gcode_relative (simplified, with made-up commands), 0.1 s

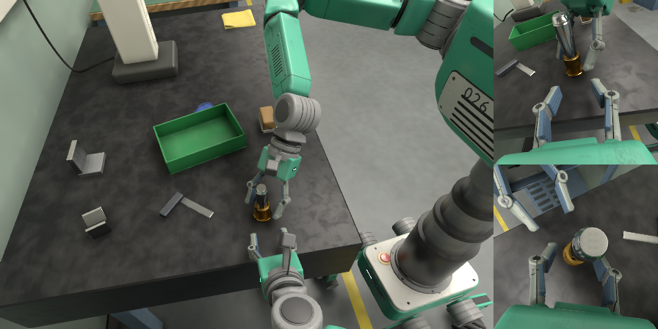R 520 -104 38, 47 37 -80, 63 -78 1, 60. L 533 -27 37, -10 -89 -44, -99 12 0, 50. Camera 621 255 637, -13 -63 -77, -96 28 -7

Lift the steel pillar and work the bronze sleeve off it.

T1 G91 G1 X0.1 Y0.7 Z0.3 A0.1 B0.1 C0.0 S20.4
